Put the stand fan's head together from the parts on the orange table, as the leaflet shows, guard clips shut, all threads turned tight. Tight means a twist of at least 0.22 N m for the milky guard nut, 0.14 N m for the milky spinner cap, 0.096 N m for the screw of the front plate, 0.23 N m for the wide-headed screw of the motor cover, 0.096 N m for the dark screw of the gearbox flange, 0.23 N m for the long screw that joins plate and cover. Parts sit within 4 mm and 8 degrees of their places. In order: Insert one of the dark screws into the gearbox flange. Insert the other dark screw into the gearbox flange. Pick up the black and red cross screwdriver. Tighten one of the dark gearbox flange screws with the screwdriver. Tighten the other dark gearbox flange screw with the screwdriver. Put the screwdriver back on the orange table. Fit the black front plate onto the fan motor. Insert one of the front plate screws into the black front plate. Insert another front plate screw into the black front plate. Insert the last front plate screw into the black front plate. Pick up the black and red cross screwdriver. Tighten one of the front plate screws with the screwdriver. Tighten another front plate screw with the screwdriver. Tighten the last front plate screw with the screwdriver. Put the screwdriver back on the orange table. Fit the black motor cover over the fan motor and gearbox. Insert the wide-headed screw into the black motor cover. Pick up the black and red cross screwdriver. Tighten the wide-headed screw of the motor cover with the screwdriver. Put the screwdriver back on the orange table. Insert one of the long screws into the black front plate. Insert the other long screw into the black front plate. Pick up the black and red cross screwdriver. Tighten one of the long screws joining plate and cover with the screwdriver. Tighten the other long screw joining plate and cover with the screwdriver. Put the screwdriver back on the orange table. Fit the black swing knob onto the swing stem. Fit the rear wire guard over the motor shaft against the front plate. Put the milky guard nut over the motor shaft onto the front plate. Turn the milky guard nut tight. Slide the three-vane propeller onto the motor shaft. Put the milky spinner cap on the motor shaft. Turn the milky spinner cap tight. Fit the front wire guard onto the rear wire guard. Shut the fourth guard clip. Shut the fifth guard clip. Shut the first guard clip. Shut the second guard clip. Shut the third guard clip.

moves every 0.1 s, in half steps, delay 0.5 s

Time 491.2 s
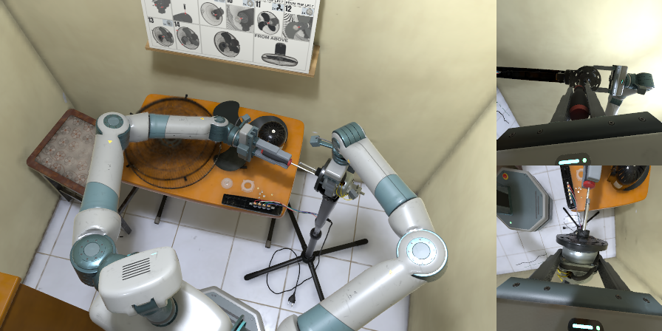C564 R555823390502600499552500586082e584746311 L521828411587498451509403521030e384801425

Le520492503
hold
hold
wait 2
L507498493
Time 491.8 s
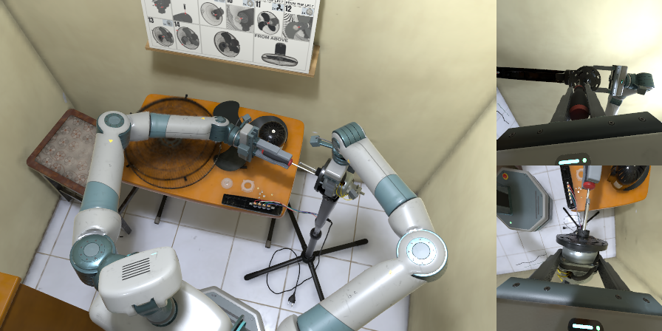C564 R555823390502600499552500586082e584746311 L522827410587497451509403521030e385800425

L504498493507500497500
L504498493540498478500
L505498492579496457500
L505496492611496440500
L505496492626496430500
L505496492633496427500
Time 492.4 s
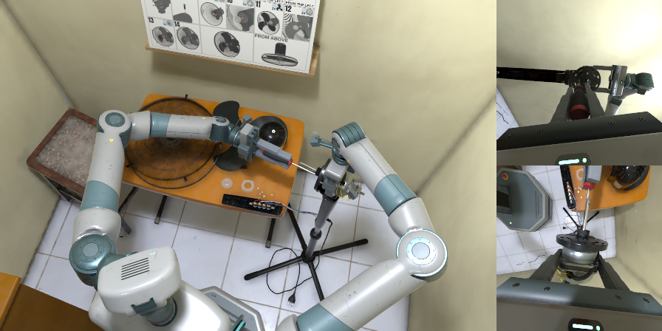C564 R555823390502600499552500585082e584746311 L522827410587497451508403521030e385799425

L505498492634496426500
L505498492635496424500
L504498490635496424500
L504498490635496424500
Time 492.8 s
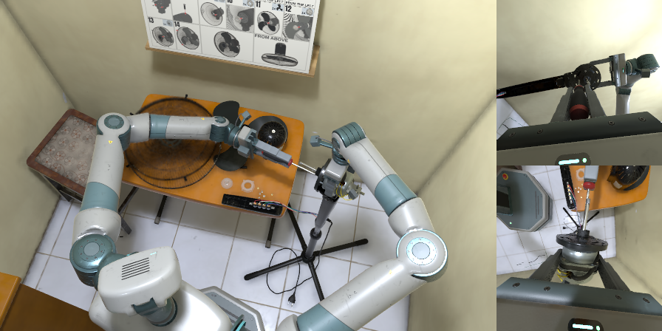C564 R555823390502600499552500586082e584746311 L522827410587497451486403481030e383805424

L504498490635496424500
L505500492635496424500
L505500492635498424500
L505500492634496426500
